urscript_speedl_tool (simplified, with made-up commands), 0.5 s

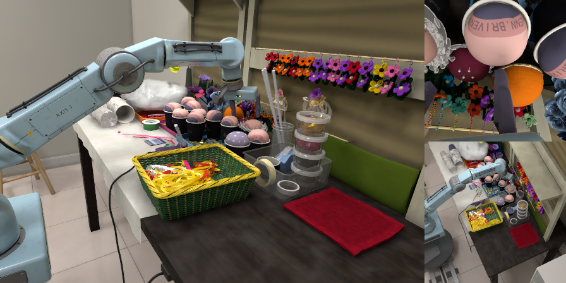R 88 225 897, 18 96 21, -92 9 39, 72. Camera 335, 2 35 94, 100 -5 0

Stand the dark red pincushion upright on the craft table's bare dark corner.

speedl(in_tool([-0.002, 0.000, 0.052, 0.00, 0.00, 0.00]), a=5)
rq_move(0)
